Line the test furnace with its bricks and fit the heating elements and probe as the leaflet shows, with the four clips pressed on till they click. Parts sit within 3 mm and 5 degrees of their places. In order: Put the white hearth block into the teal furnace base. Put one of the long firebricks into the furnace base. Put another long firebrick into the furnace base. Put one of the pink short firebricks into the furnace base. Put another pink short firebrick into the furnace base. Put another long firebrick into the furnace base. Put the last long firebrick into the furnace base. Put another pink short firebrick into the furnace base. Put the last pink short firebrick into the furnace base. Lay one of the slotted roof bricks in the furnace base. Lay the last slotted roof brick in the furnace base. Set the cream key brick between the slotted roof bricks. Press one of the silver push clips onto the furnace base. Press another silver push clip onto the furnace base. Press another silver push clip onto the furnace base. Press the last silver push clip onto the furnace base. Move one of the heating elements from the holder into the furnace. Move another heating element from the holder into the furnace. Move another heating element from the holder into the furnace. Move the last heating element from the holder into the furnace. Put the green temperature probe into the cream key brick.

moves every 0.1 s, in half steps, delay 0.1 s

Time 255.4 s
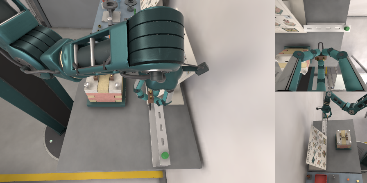C558 R510588305501600499452500412013t500489651i509505651m481511653e446561310

R432492605
R432492605
R432492605
R431492608
R433492607
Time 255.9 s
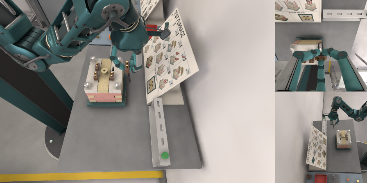C558 R494586329501600499452500412013t500489651i509505651m481511653e435568320

R433494604
R440514592501502502500
R448538578
R466552550
R483552522
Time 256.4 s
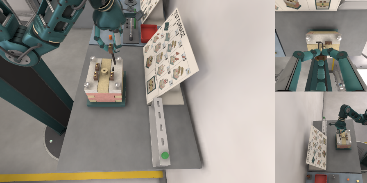C558 R479590352500600499451499413013t500489651i509505651m481511653e420572328

R496536505
hold
R502502499
hold
R500500500501500502500
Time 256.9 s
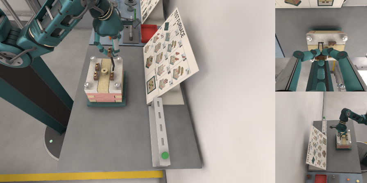C558 R478596353500600500451500413013t500489651i509505651m481511653e414573328

R503500501500500504500
R504502500500500507500
R506504498499498510500
R507506500499498513500
R506508501
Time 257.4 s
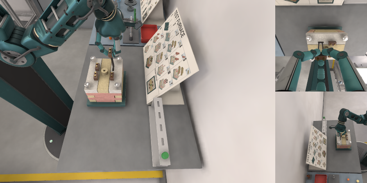C558 R479597353493600499452496413013t500489651i509505651m481511653e418573328

R501512502
R497514499
R497512499
hold
hold
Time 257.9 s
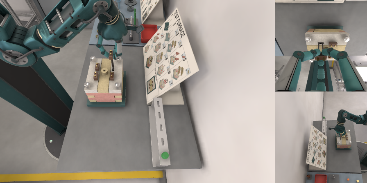C558 R479600353492600499452495412013t500489651i509505651m481511653e418573328

hold
R500502500499500503500
R500506500
R500522500499498503500
R500540500
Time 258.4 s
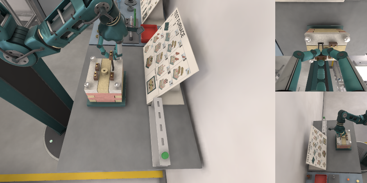C558 R479602354490600499452494412013t500489651i509505651m481511653e418573328

R498552501
R498554501
R500550500
R499544498
R499534498
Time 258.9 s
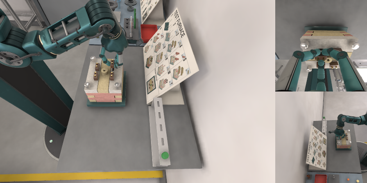C558 R478615354490599498453494412013t500489651i509505651m481511653e413573327

R499524498
R500512500
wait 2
Rt500503498i493496496m514492494
Rt500496500i501501499m507496496
Rt500488502i510506501m500500499
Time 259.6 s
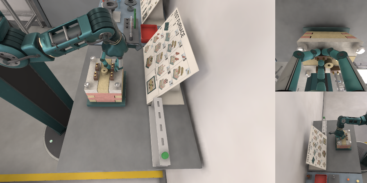C558 R478618354490599498453494412013t500489651i509505651m481511653e412573327

Rt500487502i512507501m497502499
Rt500487502i512507502
Rt500489502i507504501
hold
Rt500494501
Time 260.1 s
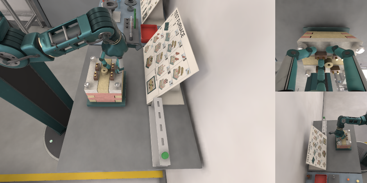C558 R478618353490600499453494412035t500475652i522513652m478513652e412573327

R500488500
R500464500t500497501i499500500m501499500
R506432494500502500500t500506499i494496498m507496498
R511408484500506500500t500513496i487492494m513492494
R520406461499514498500t500501500i501500500m499501500
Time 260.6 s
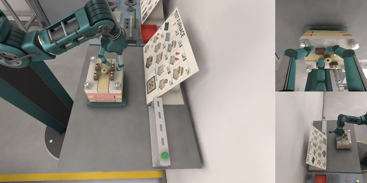C558 R479608353491600499452494413030t500474652i520511651m482511651e416573328

R535426433499524498500t500497501i505503502m494504502
R547458411497530499500
R554492399496534498500
R557518395496534498500
R555530396498534497500
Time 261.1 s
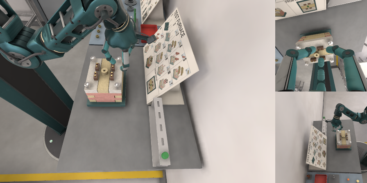C558 R490596333492600500433495426034t500474652i522512652m478512652e426571323

R556534398498534497500
R556536398497534495500
R557536395497536495500
R555536396497536495500
R556534398497534495500
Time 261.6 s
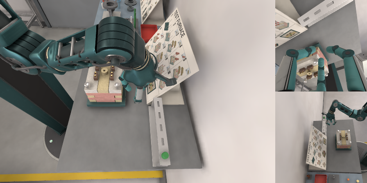C558 R504605307495600501413496451034t500474652i522513652m478513652e434568315

R556536398497534495500
R558536397497534495500
R558536397497536495500
R555534401497534495500
R551532406497532495500
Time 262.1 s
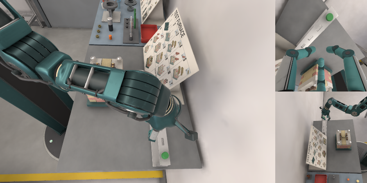C558 R518613283497600501403498476034t500474652i522513652m478513652e443562307

R544530420498528497500
R533526441500520496500
R521520465498512497500
R509510485
hold
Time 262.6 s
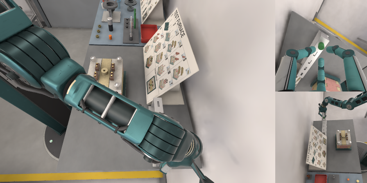C558 R528620265500600501400500497034t500474652i522513652m478513652e454551297

R501498502499500498500
R501500502
R500510500
R500528500
R500538500
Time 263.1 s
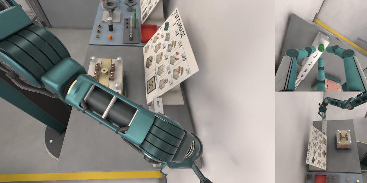C558 R528621265500600500400500498034t500474652i522513652m478513652e454551296

R501540502
R499530503t500504500i497498500m504498500
R500514500
Rt500504500i497498500m504498500
Rt500504500i497498500m504498500
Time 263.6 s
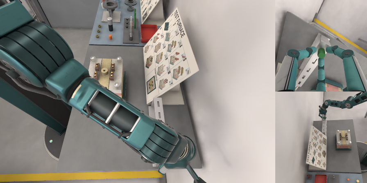C558 R528628265500600500400500498028t500478652i519511652m481511652e456548295

Rt500504500i497498500m504498500
Rt500504500i496498500m504498500
Rt500504500i496498500m504498500
Rt500502500i501500500m500500499
Rt500505498i493496497m508496496
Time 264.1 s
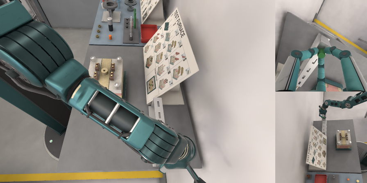C558 R528628265500600500400500498019t500483653i516509653m485509653e456549295

Rt500511494i485492491m515491491
Rt500515492i480488488m520488488
hold
R500486500
R500462500
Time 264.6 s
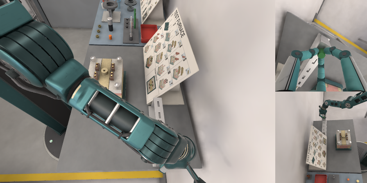C558 R528628265500600500400500498016t500484652i515509652m487508651e456549295

R500440500
R500430500
R498426501
R500426500
R496418505
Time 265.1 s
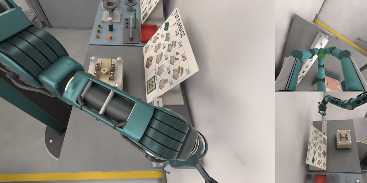C558 R528612265501600500400501498016t500484652i515509652m487508651e453552297

R491406513501496502500
R480402532500490500500
R464406551500480500500
R447428574501474502500
R438456589501468502500
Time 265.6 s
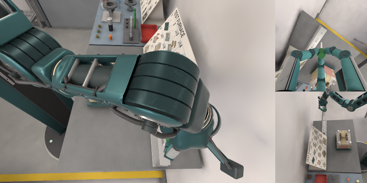C558 R522589272501600500401501489016t500484652i515509652m487508651e451555299

R432482598501464502500
R430498602501462502500
R428504603502462503500
R428508603502462503500
R428508603501462502500
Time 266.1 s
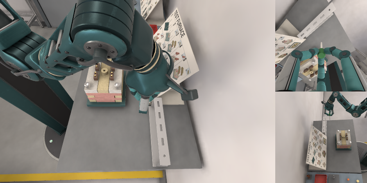C558 R503586299501600500410501456016t500484652i515509652m487508651e436566312

R428508603501462502500
R430506602501462502500m518490489
R430506602501462502500
R431506603501462502500
R428508603501462502500
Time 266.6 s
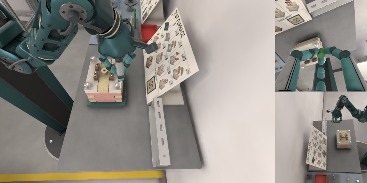C558 R484587325501600499429500429016t500484652i515509652m486508651e421572322

R430508599503464501500
R432506595504466502500
R446512579502472503500
R465526553501480502500
R482528528
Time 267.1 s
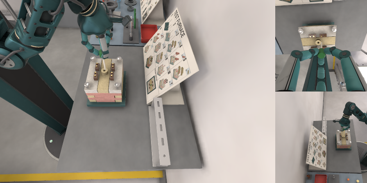C558 R469590346500600499450499413016t500484652i515509652m486508651e409574326

R492516510503496501500
R499504503
hold
hold
hold
R497504499501500497500
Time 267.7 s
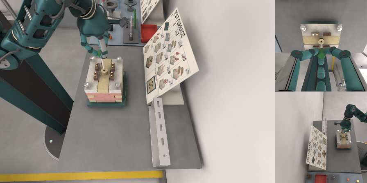C558 R468592347500600500451500413016t500484652i515509652m486508651e407574326

R497508499501500494500
R497514499502500496500
R498518501
R500524500
R500530500
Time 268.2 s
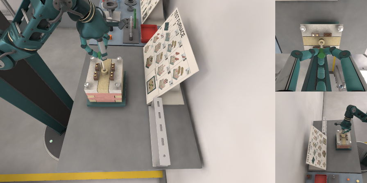C558 R468595347502600502452502413016t500484652i515509652m486508651e402574325

R500544500
R500558500m518491490
R500560500
R499554498
R499540498
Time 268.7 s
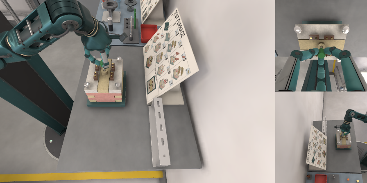C558 R468608347502600501451502413016t500484652i515509652m486508652e396574325

R498528501
R498514501
hold
hold
Rt500507497i490494495m509495496
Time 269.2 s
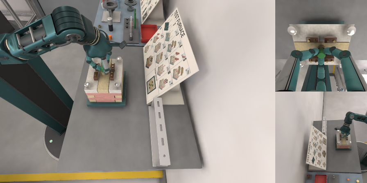C558 R467613347502600502452502413016t500484652i515509652m486508652e394574325

Rt500501500i499500500m501500500
Rt500499500i501500500m499500500
R500502500t500499500i501501500m499501500
Rt500498499i501501499m498501499
Ri502501500
Rt500498500
Rm498501500
R500484500t500498501m498501501
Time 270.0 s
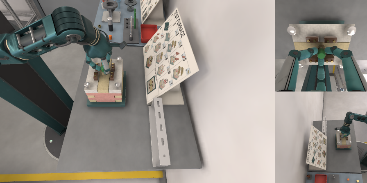C558 R467613347502600502452502413023t500480651i518510652m484509651e394574325

R500458500m498501501
R501430490500504500500
R503408475500512500500t500499500
R505416445499524503500t500494500i505503500m495503500
R508444412499538503500t500488500i510506500m490506500
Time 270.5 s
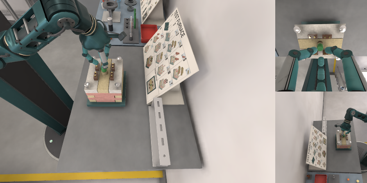C558 R468600345503600502449503414026t500479652i518511652m482511652e399574325

R509478390498546504500t500485500i514508500m486508500
R506502387498548504500t500483500i516509500m484509500
R505514400498544504500t500483500i516509500m484509500
R504514421497534502500t500488500
R504510450497522502500m493504500
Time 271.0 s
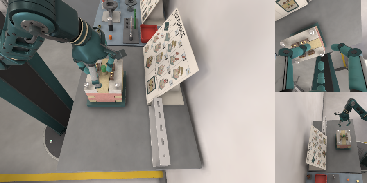C558 R469594320501600501421501439070t500456653i537521652m463521652e403574326

R502504477i503502500
R500502493
hold
hold
hold
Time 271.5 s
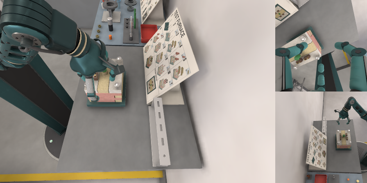C558 R470596314500600500415500447084t500450653i543525652m456525652e404574325

hold
hold
hold
hold
hold
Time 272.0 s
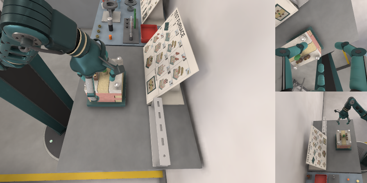C558 R470596314500600500416500446084t500450653i543525652m456525652e404574325

done
